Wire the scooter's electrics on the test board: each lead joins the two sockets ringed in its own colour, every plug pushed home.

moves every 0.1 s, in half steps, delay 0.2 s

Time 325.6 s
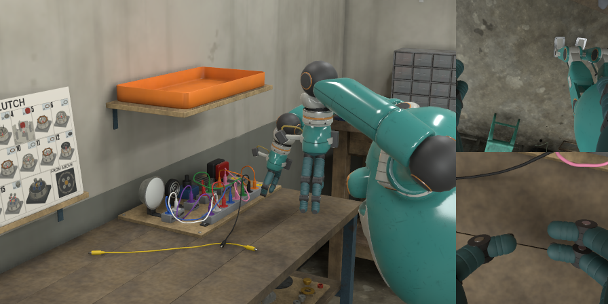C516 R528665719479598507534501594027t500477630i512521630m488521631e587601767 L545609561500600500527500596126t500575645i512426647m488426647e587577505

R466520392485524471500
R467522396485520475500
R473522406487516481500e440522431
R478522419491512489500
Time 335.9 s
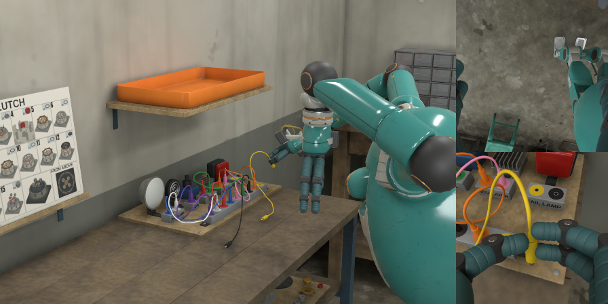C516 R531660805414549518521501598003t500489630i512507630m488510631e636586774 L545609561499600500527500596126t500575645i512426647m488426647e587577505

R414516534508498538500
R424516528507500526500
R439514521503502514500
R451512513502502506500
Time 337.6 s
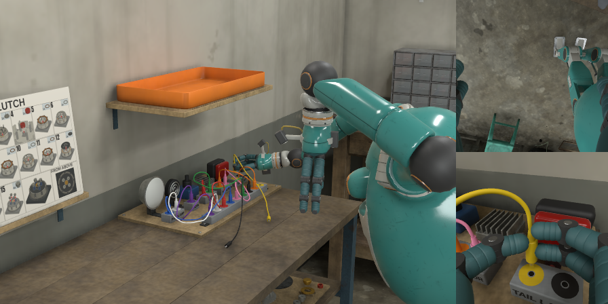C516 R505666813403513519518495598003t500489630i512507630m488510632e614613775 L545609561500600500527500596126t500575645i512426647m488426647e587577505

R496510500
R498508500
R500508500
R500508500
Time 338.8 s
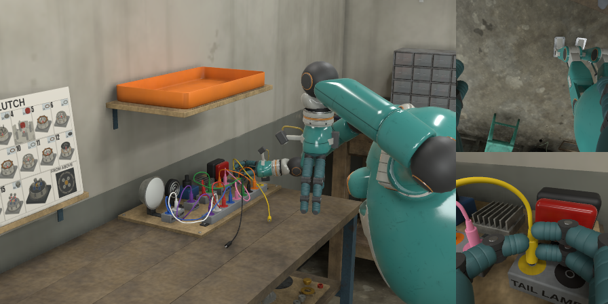C516 R505672813402510519519494598002t500489630i512508630m488510632e611618774 L545609560500600500527500596126t500575645i512426647m488426647e587577505

hold
hold
R504524498
R504514500
R502506500
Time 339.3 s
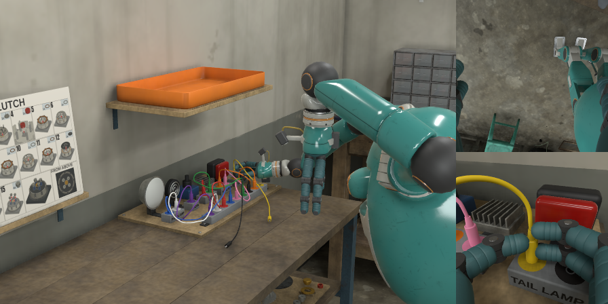C516 R505672813402510519519494598002t500489630i512508630m488510632e611618774 L545609560500600500527500596126t500575645i512426647m488426647e587577505

R502500500
R502498500
hold
Rt500519486i500486492m500482489
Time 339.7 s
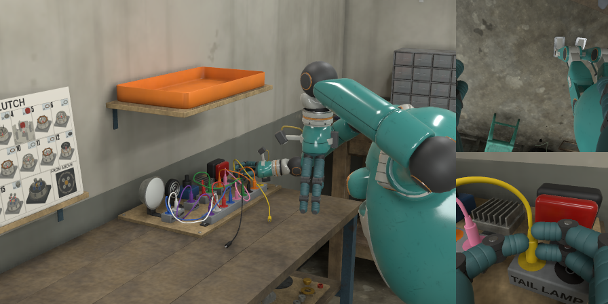C516 R505672813403512519518495598002t500489630i512507630m488510632e612617775 L545609561500600500527500596126t500575645i512426647m488426647e587577505

Rt500517488i500487493m500483490
Rt500518487i500487492
R500500500t500512491i500493495m500489493
R500502500t500499497i500505499m500502497
R502502498t500490500i500513500m500511498
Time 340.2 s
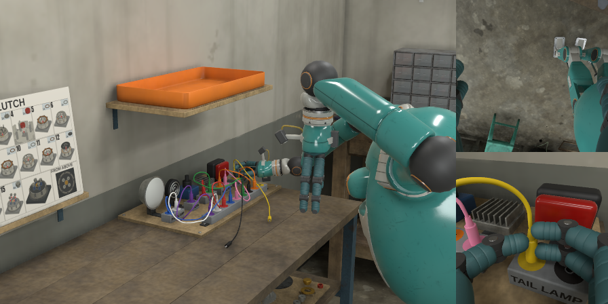C516 R505672813403512519518495598003t500489630i512508630m488509632e612617775 L545608561499600500527500596126t500575645i512426647m488426647e587577505

R508500498t500488501i500514501m500512499
R518494497t500490501m500510500
R528488493t500496500i500504501m500504501
R534482492i500501500
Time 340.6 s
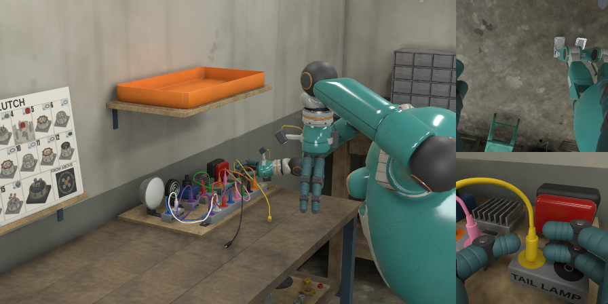C516 R507671813403512519518494598025t500478630i512520631m488520630e614615775 L545609561499600500527500596126t500575645i512426647m488426647e587577505

R536478492
R532480494t500501500
R524484495
R514490497
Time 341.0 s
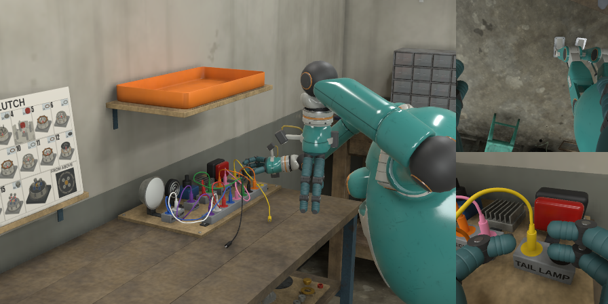C516 R514667811403512519518494598027t500477630i512521631m488521631e621609777 L545609561499600500527500596126t500575645i512426647m488426647e587577505

hold
hold
R500502500
hold
hold
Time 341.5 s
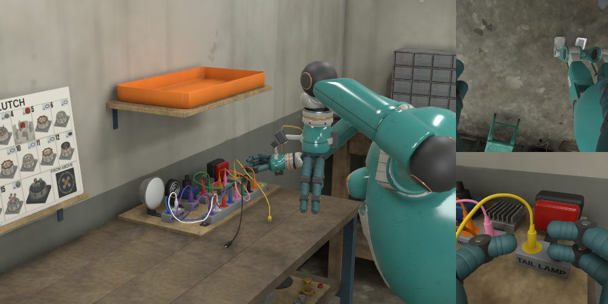C516 R516665811403512519518494598026t500478630i512521631m488521631e622607777 L545609561500600500527500596126t500575645i512426647m488426647e587577505

R514496497500508498500
R528492491498518496500
R533490490496526494500
R531490488496530492500
R529490487497536490500
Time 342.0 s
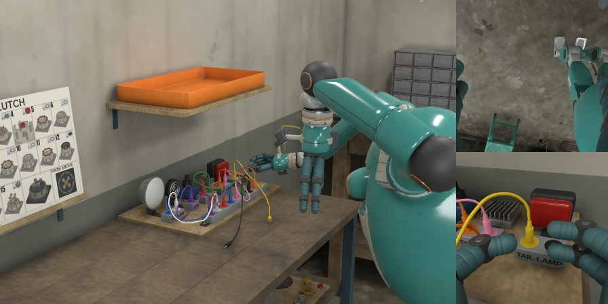C516 R521664810406516530530495595026t500478630i512521631m488521631e627602777 L545609561499600500527500596126t500575645i512426647m488426647e587577505

R527492487495540488500
R525492487493544488500
R527490489491550487500
R527490487487554485500
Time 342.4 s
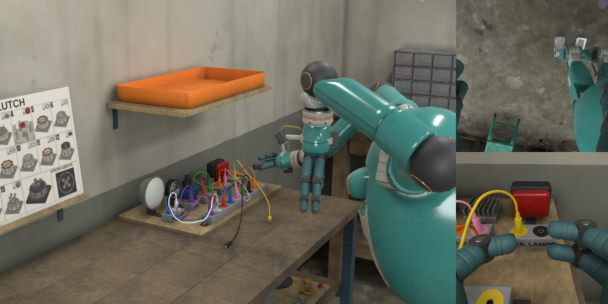C516 R528663807421525556556495582026t500478630i512521631m488521631e628597777 L545609561500600500527500596126t500575645i512426647m488426647e587577505

R527492485483556485500
R531492482479556485500
R533492474475556485500
R534492462469552486500e462492496
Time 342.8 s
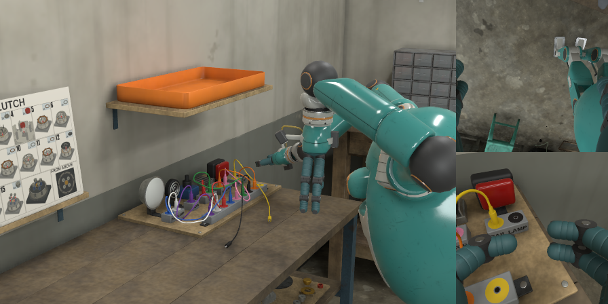C516 R535661804453542578584496553026t500478630i512521631m488521631e623596776 L545609561500600500527500596126t500575645i512426647m488426647e587577505

R533492448463546488500
R522494429454538490500
R511502410446530489500
R493502398444520491500
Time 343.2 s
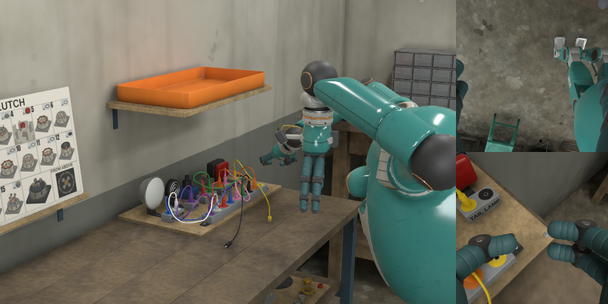C516 R543660792484567573597497524026t500478630i512521631m488521631e617594776 L545609561500600500527500596126t500575645i512426647m488426647e588576505

R478506393444510493500
R468510390444508495500
R464512392448508495500
R461514394452510497500
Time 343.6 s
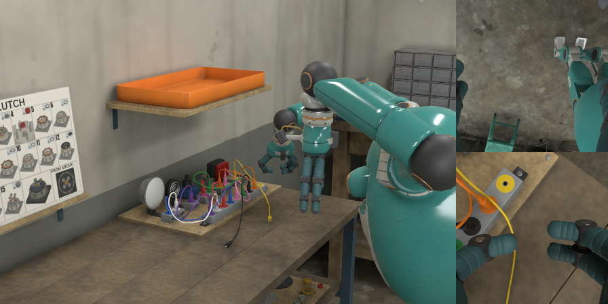C516 R540662768496591540599498515026t500478630i512521631m488521631e610594774 L545609561500600500527500596126t500575645i512426647m488426647e588576505

R459516394456514498500
R459518394460516498500e447524485
R459518394464516500500e449524483
R461522396468516500500e453530484
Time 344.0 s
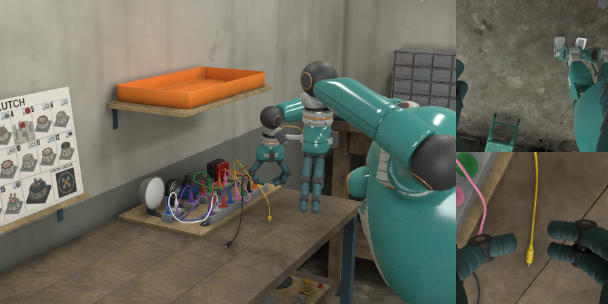C516 R532666743500600508600499506026t500478630i512521631m488521631e598600772 L545609561500600500527500596126t500575645i512426647m488426647e588576505

R463524400472514501500e453532480
R471526410478510501500
R478524423486508503500
R487526437492504502500
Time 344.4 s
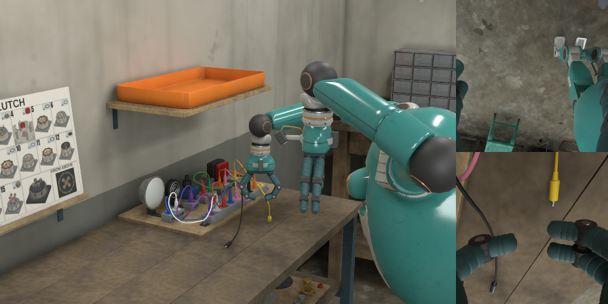C516 R524670721500599487600500496026t500478630i512521631m488521631e588606767 L545608561499600500527500596126t500575645i512426647m488426647e587577505

R492522454496502502500
R497514476
R500506494498500500500
R500500500
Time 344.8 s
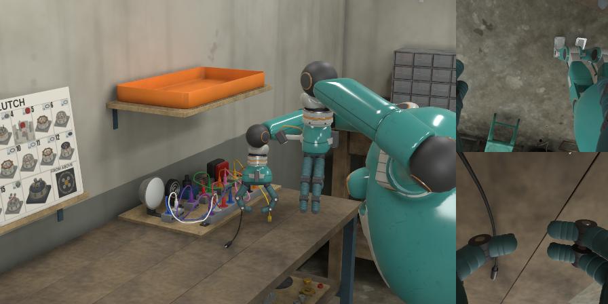C516 R522675710499599483600500494026t500478630i512521631m488521631e583611764 L545609561500600500527500596126t500575645i512426647m488426647e587577505

hold
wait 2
B500498500
B498493500
B496485501
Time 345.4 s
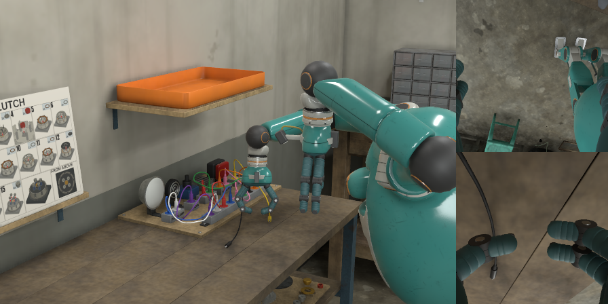C516 R522675710499598482600500494026t500478630i512521631m488521631e583611764 L545609561500600500527500596126t500575645i512426647m488426647e587577505

B495478501
B493473501
B492469502
B493469502
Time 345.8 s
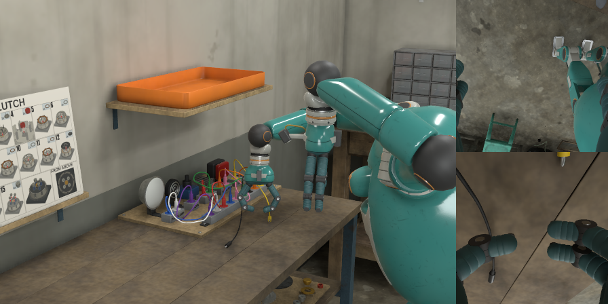C516 R526675716499598482600500494026t500478630i512521631m488521631e587611772 L548609567500600500527500596126t500575645i512426647m488426647e592577513

B493471501
B494475501
B495481501
B497489501
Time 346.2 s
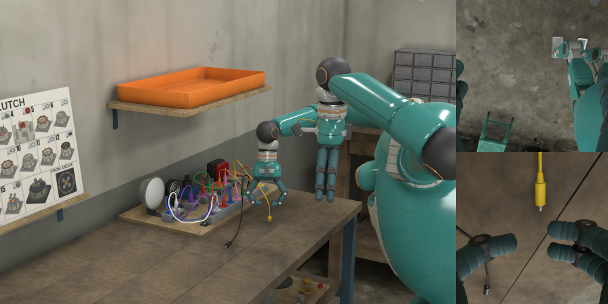C516 R532675728499598482600500494026t500478630i512521631m488521631e593611783 L556609579500600500526500596126t500575645i512426647m488426647e599577525

hold
hold
hold
hold
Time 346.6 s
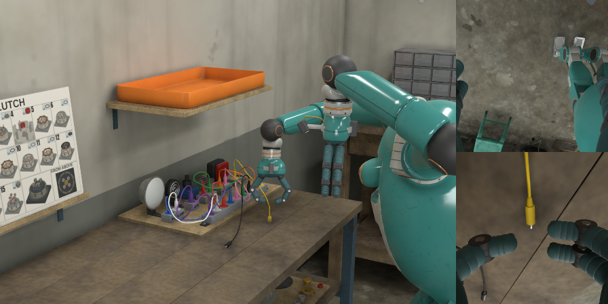C516 R534675732499598482600500495026t500478630i512521631m488521631e595611786 L558609583499600500526500597126t500575645i512426647m488426647e601577527

hold
hold
hold
R500504500
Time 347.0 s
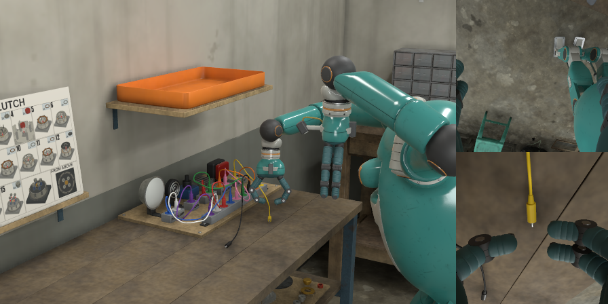C516 R534675732499598482600500495026t500478630i512521631m488521631e594611786 L558609582500600500526500597126t500575645i512426647m488426647e601577527

R502520504
R503538510500502500500
R503544510
R502540508500502500500
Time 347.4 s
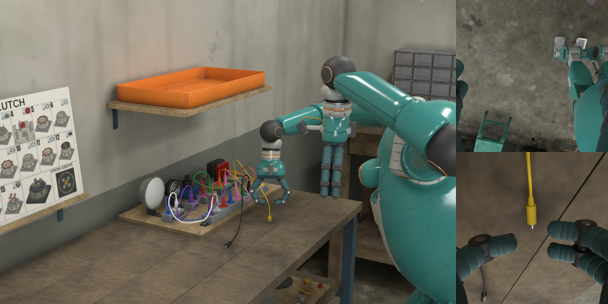C516 R534678732499598482600500494026t500478630i512521631m488521631e595613786 L558609582500600500526500597126t500575645i512426647m488426647e601577527

R502534504
R502526502
R500520502
R500514500
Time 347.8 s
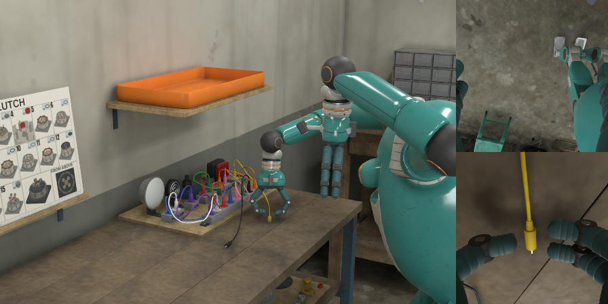C516 R535686734499598482600500493026t500478630i512521631m488521631e596617786 L558609582500600500526500597126t500575645i512426647m488426647e601577527

hold
hold
hold
Rt500505500i500496501m500495500
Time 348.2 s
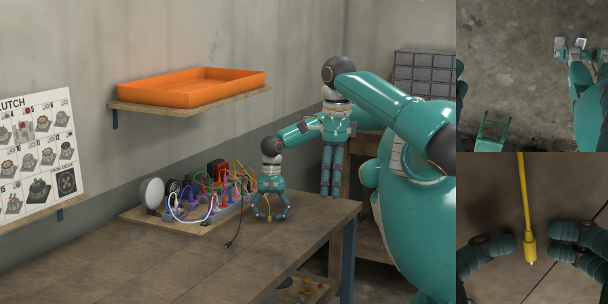C516 R535689734499598482600500493026t500478630i512521630m488521631e596618786 L558609582500600500526500597126t500575645i512426647m488426647e601577527

hold
Ri500496501m500494500
Rt500503500i500496501m500494500
Rt500503500i500496501m500495500
Rt500503500i500496501m500494500
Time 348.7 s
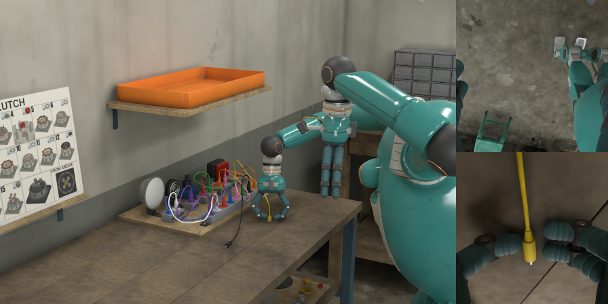C516 R535689734499598483600500493016t500483630i512516630m488515631e596618786 L558609582500600500526500597126t500575645i512426647m488426647e601577527

R500502500t500503500i500496501m500494500
Rt500504500i500496501m500494500
Rt500499499i500496501m500499499
Ri500496501
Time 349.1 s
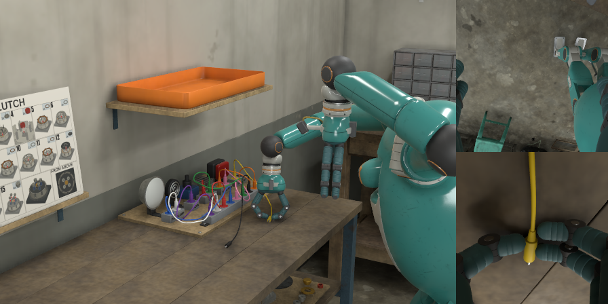C516 R535689734499598482600500493007t500486630i512512630m488509632e596618786 L558609582500600500526500597126t500575645i512426647m488426647e601577527

Rt500504497i500498499m500496497
Rt500513493i500493496m500489494
Rt500520487i500488492m500484490
Rt500520485i500486491m500482489
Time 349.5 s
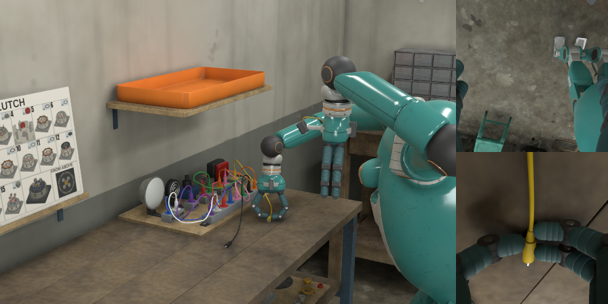C516 R535689734499598483600500493005t500487629i512509629m488508630e596618786 L558609582500600500526500597126t500575645i512426647m488426647e601577527

R500498500t500519486i500487492
R500492500t500516489i500490494m500484491
R500486500t500515490i500490495m500485492
R500482500
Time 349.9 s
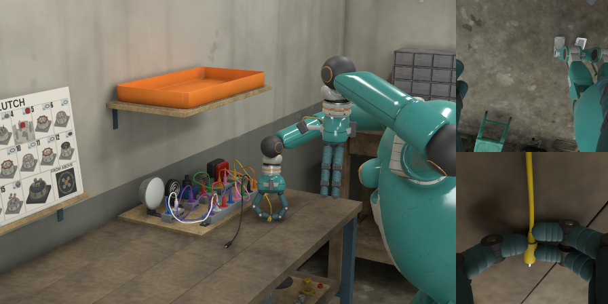C516 R535688734499598482600500493003t500488629i512508629m488508631e596618786 L558609582500600500526500597126t500575645i512426647m488426647e601577527

R498478500
R498472500
R500478500
R500490500
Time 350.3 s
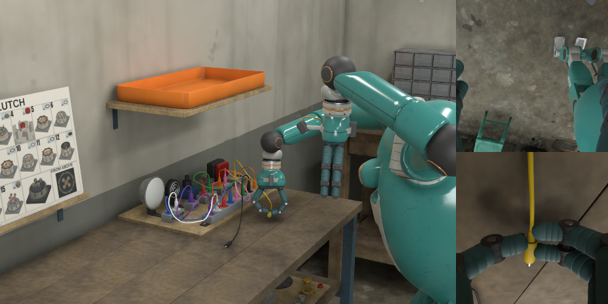C516 R534683734499598482600500493003t500488629i512508629m488508631e596615786 L558609582500600500526500597126t500575645i512426647m488426647e601577527

hold
hold
hold
R503472516510498501500
R506446532520496499500
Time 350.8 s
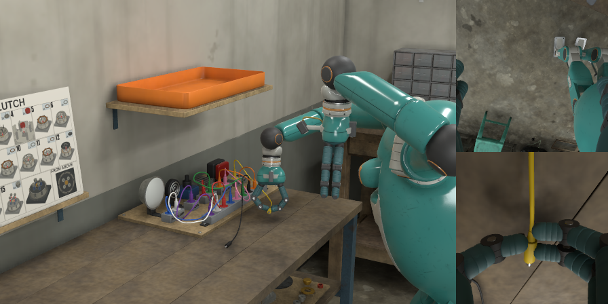C516 R534682734499598482600500493003t500488629i512508629m488508631e596615786 L558609582500600500526500597126t500575645i512426647m488426647e601577527

R512442547536492498500t500516489i500489494m500484491
R517452557548490497500i500490494m500485491
R519458563556488499500i500489494m500484491e486456493
R521466565558488501500t500519487i500487493m500482489
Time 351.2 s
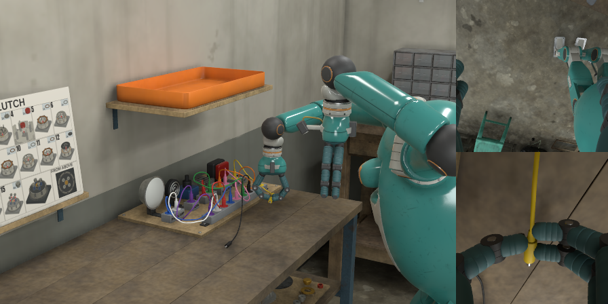C516 R537672742500600503600500498003t500488629i512508629m488508631e595606786 L558609582499600500526500597126t500575645i512426647m488426647e601577527

R523474567556488501500t500520485i500486491m500481488
R522480569556486501500t500521484i500485491m500480487
R518484569556482505500t500520485i500486491m500481488
R517486567554478507500t500517488i500489493m500483490
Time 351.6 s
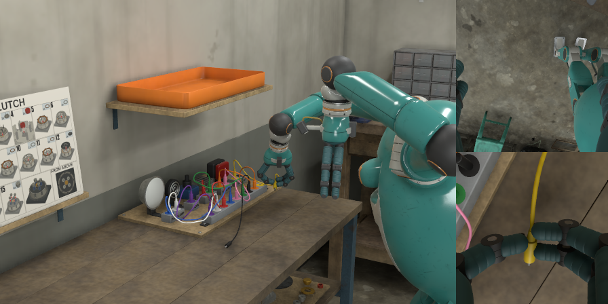C516 R541665758496590544600500507003t500488630i512508629m488508631e594600786 L558609582500600500526500597126t500575645i512426647m488426647e601577527

R513490565550470509500i500489494
R507492560544464510500
R503496554537458512500t500516489m500484491
R498498546531454512500
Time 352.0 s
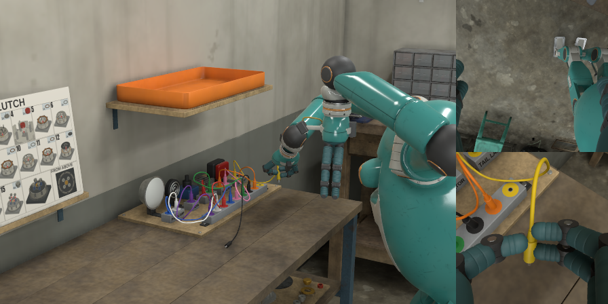C516 R544661774479565573596501527003t500488630i512508630m488508632e599599789 L558609582500600500526500597126t500575645i512426647m488426647e601577527

R492498540525450513500
R490498536521448515500
R488498531519446517500t500519487i500488493m500483489
R487500527515446517500t500520485i500486491m500481488
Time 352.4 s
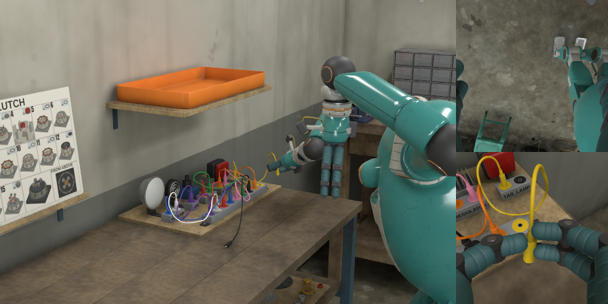C516 R542660784448545572581500559003t500488630i512508630m488508632e613597795 L558609582500600500526500597126t500575645i512426647m488426647e601577527

R485502525513444517500t500522483i500485490m500480486
R483502523509444516500
R481504523507446514500
R479504523505450512500
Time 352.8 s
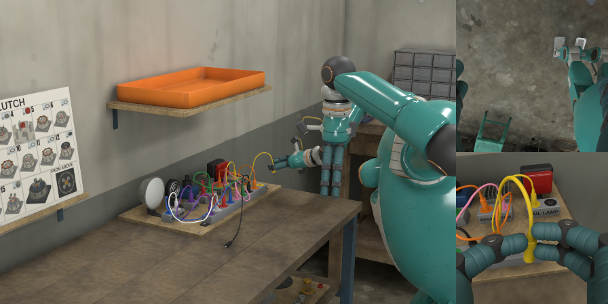C516 R538660789417529549551500586003t500488630i512508630m488508632e630594798 L558609582500600500526500597126t500575645i512426647m488426647e601577527

R477506521503458510500
R473510517502466508500t500519486i500487492m500482488
R469512512502478506500t500517488i500489493m500484490
R467512510502488504500e474514501
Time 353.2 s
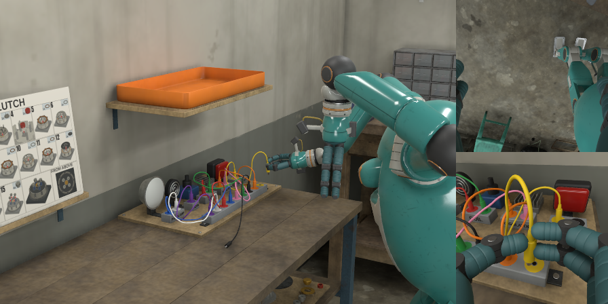C516 R532661793404519518519500598002t500488630i512508630m488508632e635594799 L558609582500600500526500597126t500575645i512426647m488426647e601577527

R478508505500494502500e476506499
Re492502500
hold
hold
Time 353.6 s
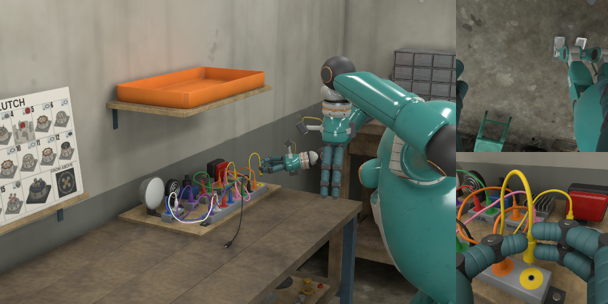C516 R527662795402516509510500600003t500488630i512508630m488508632e632596798 L558608582499600500526500597126t500575645i512426647m488426647e601576527

hold
hold
R500498500
hold
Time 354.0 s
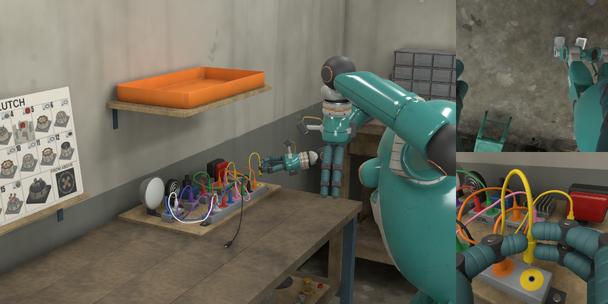C516 R527663795402517510510500600003t500488630i512508630m488508632e632596799 L558609582500600500526500597126t500575645i512426647m488426647e601577527

hold
hold
R500508500508500504500
R502516498516498509500
R504522498516498509500
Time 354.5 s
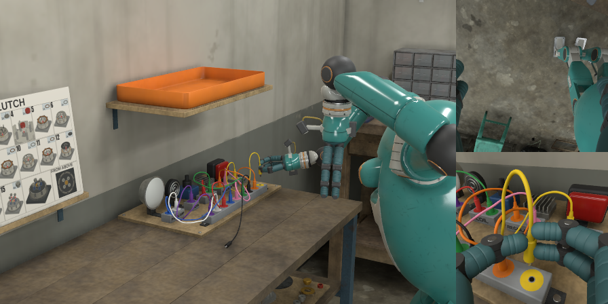C516 R527662795402516510510499600003t500488630i512508630m488508632e631597799 L558609582500600500526500597126t500575645i512426647m488426647e601577527

R504522498510498507500
R502518498
R500516498
R498512500
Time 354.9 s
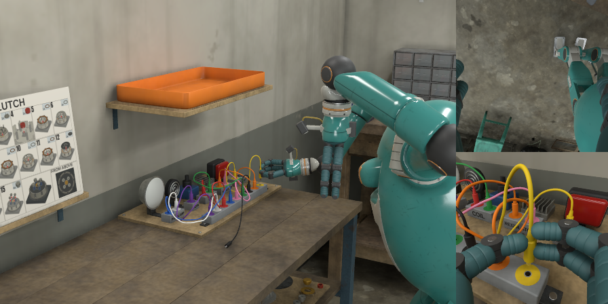C516 R528667794401509510509490599003t500488630i512508630m488508632e628601799 L558609582500600500526500597126t500575645i512426647m488426647e601577527

R498510500
R500508500
R500508500
R500508500502500500500
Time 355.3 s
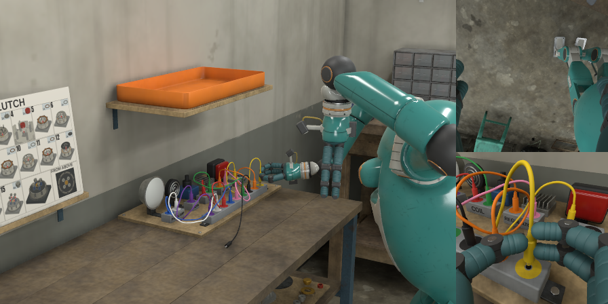C516 R527669794401509510509490599003t500488630i512508630m488508632e627603798 L558609582500600500526500597126t500575645i512426647m488426647e601577527

R500510498
R502514498
R502520498t500519487i500487493m500482489
R502526500t500520484i500486491m500481487
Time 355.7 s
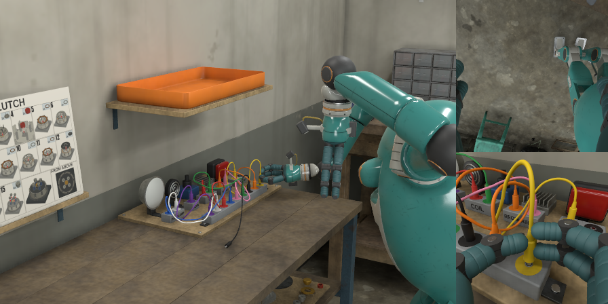C516 R527671794401509510509489599003t500488630i512508630m488508632e626604798 L558609582499600500526500597126t500575645i512426647m488426647e601577527

R504530500t500522483i500484490m500479486
R504528500
hold
hold
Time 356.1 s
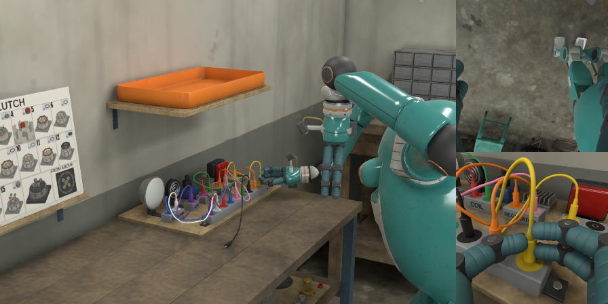C516 R527673794401507510509489599003t500488630i512508630m488508632e625606798 L558609582500600500526500597126t500575645i512426647m488426647e601577527

R502514500
R502508500
R502502500
R500498500
hold
